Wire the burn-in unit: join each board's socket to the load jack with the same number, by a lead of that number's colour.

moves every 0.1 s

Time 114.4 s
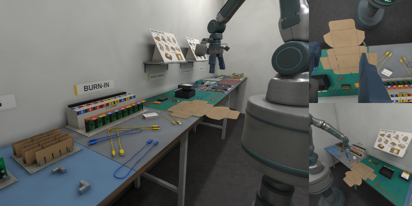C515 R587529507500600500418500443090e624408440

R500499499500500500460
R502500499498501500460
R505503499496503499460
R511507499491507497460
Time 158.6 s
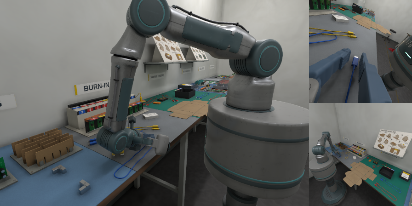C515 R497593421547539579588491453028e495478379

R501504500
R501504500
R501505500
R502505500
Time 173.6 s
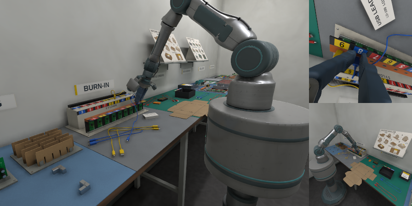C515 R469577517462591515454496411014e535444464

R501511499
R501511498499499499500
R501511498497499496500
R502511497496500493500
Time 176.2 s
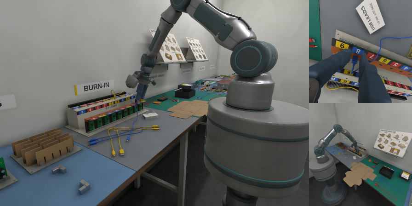C515 R473572514473596508452494412025e536441461

R509474463489509501500
R508475450484513501503
R506477439479516501500
R504480432474519501500
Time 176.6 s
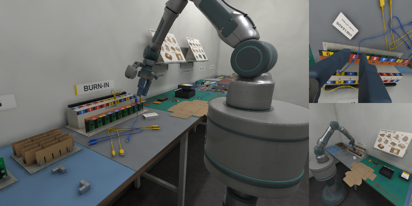C515 R476561495471595493438476425028e542431453

R500486430470521499500
R496493431467523498500
R492502432463524496500
R489509434459525494500
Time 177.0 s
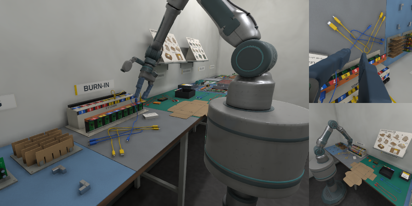C515 R475558466466586461419452467028e541429451

R486515436457525491500
R485517438456524489500
R485520443459522488500
R487523450464519488500
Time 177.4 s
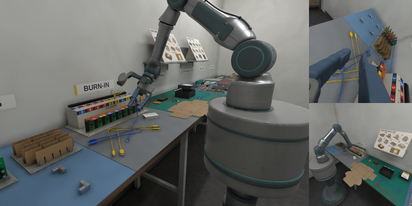C515 R468565441458558430410464525028e530444458

R490527461472513490500
R493531472480508492500
R496534483488504494500
R498535489493501496500
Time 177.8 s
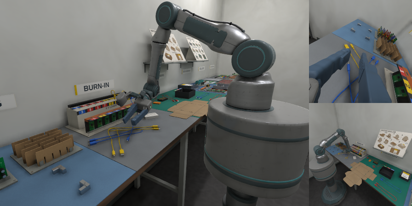C515 R465578429454540421411487545028e518462462

R499531493497500498500
R499526496499500499500
R500518497500500499500
R500511498
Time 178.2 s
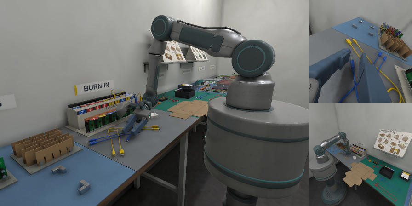C515 R464590427456539419411491545028e514473464

R500504499
hold
hold
hold
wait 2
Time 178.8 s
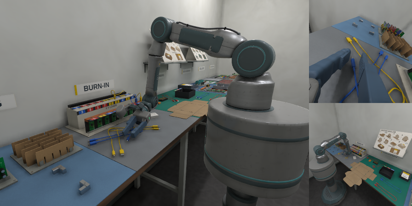C515 R464591427456539419411491545028e513474464

hold
R501499500
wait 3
R501500499500498500500
R503502499499495500500
R504504498499495500500
